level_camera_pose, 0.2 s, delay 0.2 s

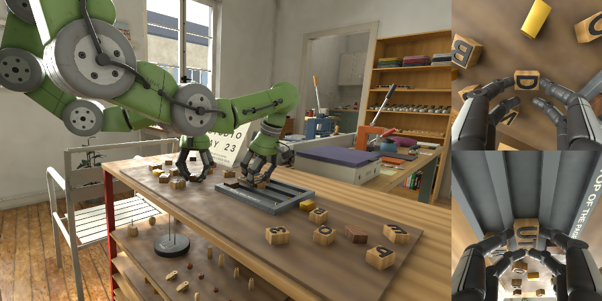R 97 237 746, -21 95 22, -74 0 -68, 40, tips 18 -28 147, 18 28 147, -18 10 141, -18 -10 141. L -93 252 787, 0 100 0, 97 0 -23, 36, tips 18 26 147, 18 -26 147, -18 -18 145, -18 18 145. Base. Camera 285, 1 20 98, 100 -3 0
R524559436479595522426500432040t500500500i500500500m500500500r500500500 L477563447500600500597500477036t500500500i500500500m500500500r500500500 B500500500

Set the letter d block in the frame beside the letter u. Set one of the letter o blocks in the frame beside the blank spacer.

R525553433479595522426500432045t500497500i500503500m500517505r500483505 L477560447500600500598500478019t500483494i500523492m500513495r500487495
